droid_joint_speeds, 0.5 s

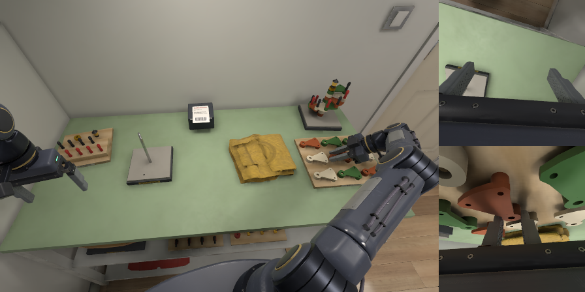R joints 63 63 10 34 17 86 -120, 446 -619 33, 36 55 -76, -84 55 0, 25. L joints 1 6 0 102 -21 73 5, 395 289 268, 0 0 -100, 0 100 0, 110. Torso joints 497. Base. Head -15 49. Camera 47 -22 728, 63 -17 -76, -27 -96 0

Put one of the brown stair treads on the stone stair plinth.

[0.00, 0.00, 0.00, 0.00, 0.00, 0.00, 0.00, 0.84, 0.08, 0.15, -0.05, -0.10, -0.02, -0.23, -0.12, 0.52, 0.000, 0.000, 0.000, 0.000, 0.00, 0.00]
